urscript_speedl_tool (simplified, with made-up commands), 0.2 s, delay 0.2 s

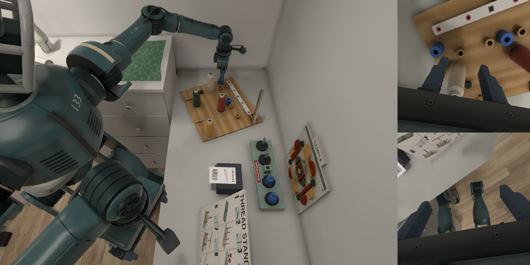R -123 484 104, 0 100 0, -41 0 -91, 110. L 94 739 864, 1 100 -1, -21 -1 -98, 50. Base. Camera 858, -3 82 57, 100 4 0

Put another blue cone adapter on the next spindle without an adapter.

right: speedl(in_tool([0.000, 0.000, 0.000, 0.00, 0.00, 0.00]), a=5)
right: rq_move(0)
left: speedl(in_tool([-0.020, -0.082, 0.087, 0.00, -0.04, -0.09]), a=5)
left: rq_move(140)
set_base([0.000, 0.000, 0.00])
